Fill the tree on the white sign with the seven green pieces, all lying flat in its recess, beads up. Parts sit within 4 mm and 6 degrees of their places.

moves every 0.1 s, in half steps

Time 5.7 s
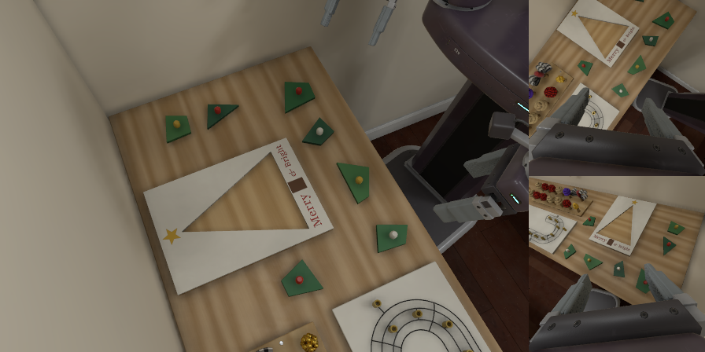C565 R541659400467573441414502551094e575550428 L572647311460590518564513576094e631543327

R502498501 L502498501
R502504501 L502504501
R500516500e500518500 L502516501e500518500
R500532500e501534498 L500532500e500534500
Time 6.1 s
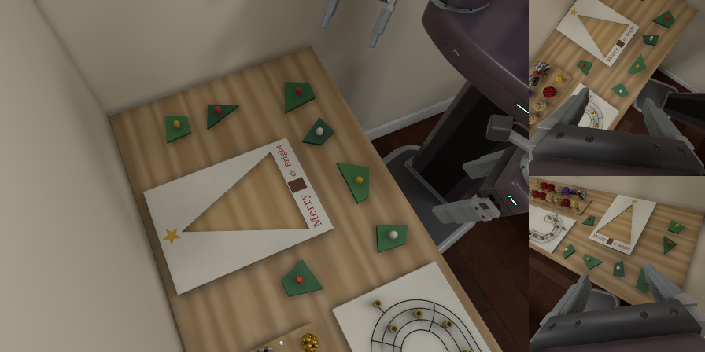C565 R541662400467573441414502551094e574551428 L572649311460590518564513576094e631544327

R503546499e497546501 L500546500e499544497
R503552499e490550505 L501552498e493546496
R500548500e495548503 L503550499e497546497
R500542500e503544499 L502544501e500544500
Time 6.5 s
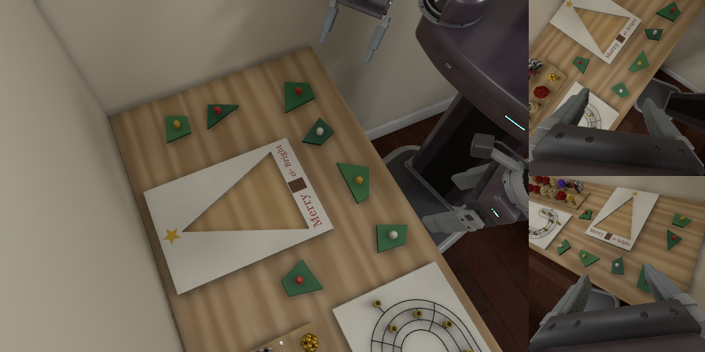C565 R541672400467573441414503551094e573562428 L572659311460590518564513576094e630554326

R502540501e503542499 L502540501e502542501
R502540501e500542500 L502540501e500542500
R502538501e503540499 L502538501e503542503
R500526500e513532493 L502526501e508536507
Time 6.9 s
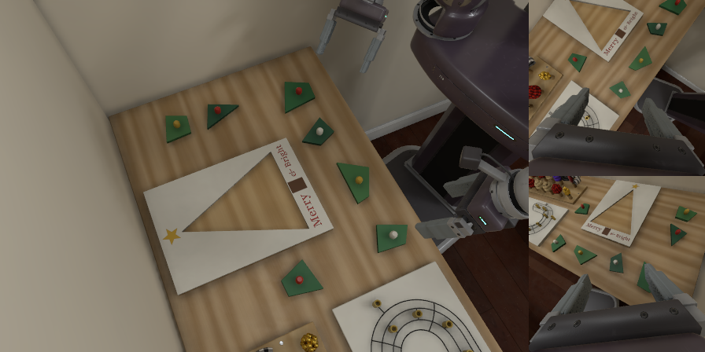C565 R541681400467573441414502551094e573570428 L572669311460590518564513576094e630563326

R503512499 Le506520506
R503500499
L500500500
L500502500
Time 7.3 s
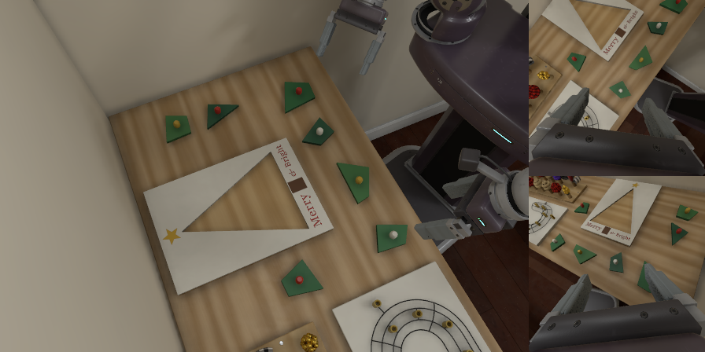C565 R541682400467573441414502551094e575572427 L572669311460590518564513576094e631565327

hold
R496500499501502498460
R482502497504508493460
R463504491508516488460
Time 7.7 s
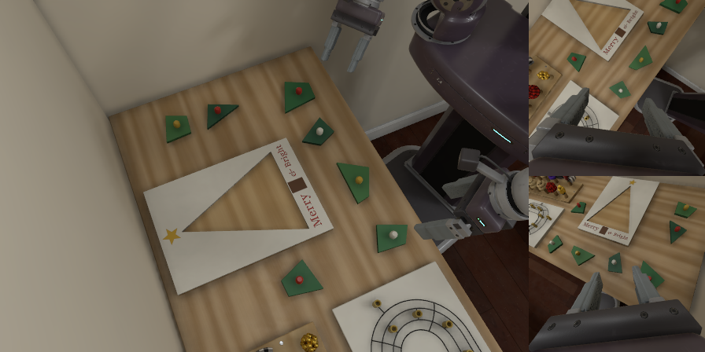C565 R539682400467575442415504553054e574572426 L572669311460590518564513576094e631565327

R440508483512530481483
R424508480516542476500
R421508479519554474500
R424508482519560479500
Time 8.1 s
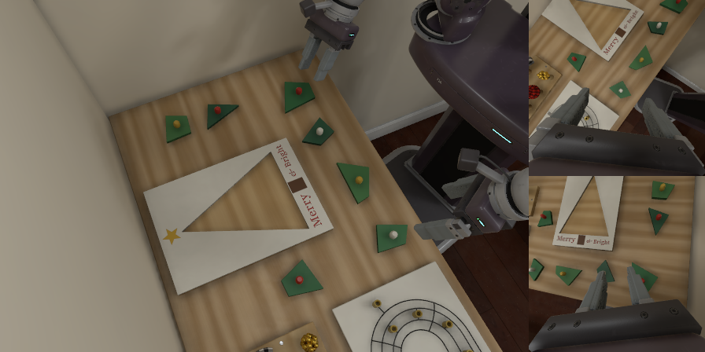C565 R522685396467587464439509579037e570570418 L572669311460590518564513576094e631565327

R430508484518564483500
R437506488518564489500
R442504490518566491500
R446504491517568493500
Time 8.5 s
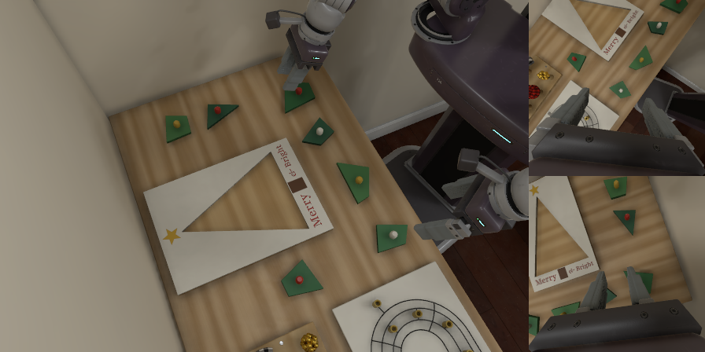C565 R511687394465593489476503597037e563572409 L572669311460590518564513576094e631565327

R449504490518568497500
R451504491517566499500
R452502493518566502500
R454504494518566503500
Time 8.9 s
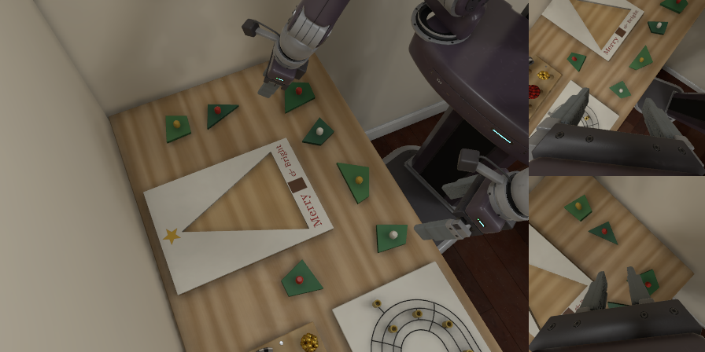C565 R498688392469593521530488595037e555578399 L572669311460590518564513576094e631565327

R456504494517566505500
R456506494518564508500
R456506493518564510500
R458506493517564512500
